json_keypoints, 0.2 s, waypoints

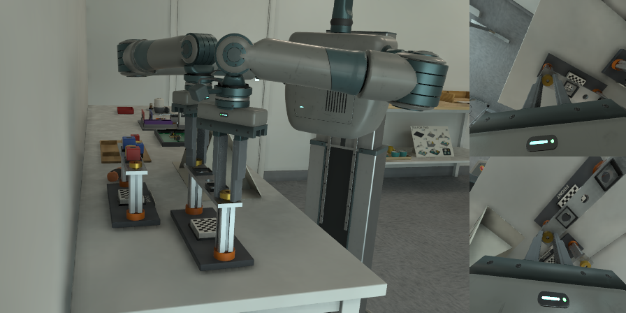R 561 -122 150, 0 0 -100, 100 -3 0, 27. L 709 79 149, 0 0 -100, -1 -100 0, 27. Base. Camera 1401 563 427, -80 -55 -24, -57 82 5
{"right": {"points": [560.9, -122.1, 269.6, 537.2, -120.9, 149.7, 584.1, -122.5, 149.6]}, "left": {"points": [708.9, 78.9, 269.2, 708.4, 55.4, 149.2, 708.7, 102.5, 149.2]}, "base": [0.0, 0.0, 0.000]}

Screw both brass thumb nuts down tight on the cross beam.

{"right": {"points": [560.4, -121.8, 269.7, 542.0, -121.1, 149.7, 578.2, -121.9, 149.6]}, "left": {"points": [709.4, 78.5, 269.8, 709.3, 60.3, 149.8, 708.4, 96.7, 149.8]}, "base": [0.1, -0.1, 0.000]}
